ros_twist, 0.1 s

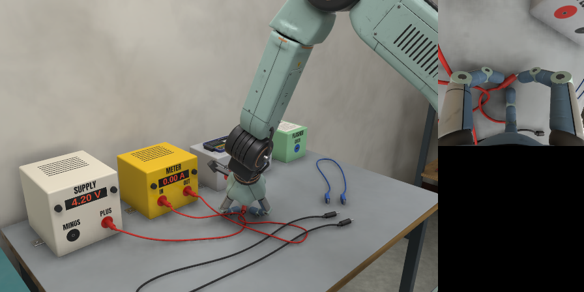R 516 -8 8, 38 -37 -85, -30 -92 26, 27, tips 0 -21 132, 19 11 133, -19 11 132. Base. Camera -104 636 514, 69 -62 -36, -67 -74 0

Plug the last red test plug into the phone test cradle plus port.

twist: {linear: {x: -0.001, y: 0.001, z: -0.009}, angular: {x: 0.00, y: 0.00, z: 0.00}}
gripper: {position: 0.027}
thumb: {thumb_x: 0.000, thumb_y: 0.000, thumb_z: 0.000}
index: {index_x: 0.000, index_y: 0.000, index_z: 0.000}
middle: {middle_x: 0.000, middle_y: 0.000, middle_z: 0.000}
cmd_vel: {linear: {x: 0.000, y: 0.000}, angular: {z: 0.00}}
